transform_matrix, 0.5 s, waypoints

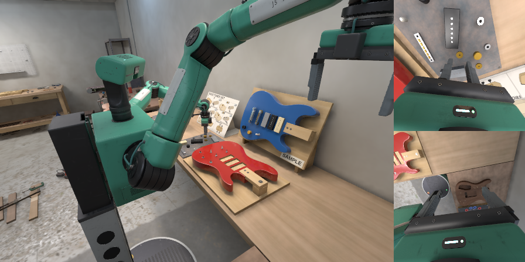R 387 -568 543, 0 0 -100, 0 -100 0, 110. L 623 346 67, -1 0 -100, 59 81 0, 33. Base. Camera -19 -737 655, 42 81 -41, 87 -49 -6
right matrix: 1.000 0.000 -0.002 0.387 0.000 -1.000 0.000 -0.568 -0.002 0.000 -1.000 0.543; gripper: 0.110
left matrix: -0.807 0.591 -0.007 0.623 0.591 0.807 0.002 0.346 0.007 -0.003 -1.000 0.067; gripper: 0.033
base: 0.000 0.000 0.000

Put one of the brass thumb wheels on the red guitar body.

right matrix: 1.000 0.000 -0.001 0.387 0.000 -1.000 0.001 -0.568 -0.001 -0.001 -1.000 0.543
left matrix: -0.807 0.591 -0.007 0.622 0.591 0.807 0.002 0.347 0.007 -0.003 -1.000 0.012
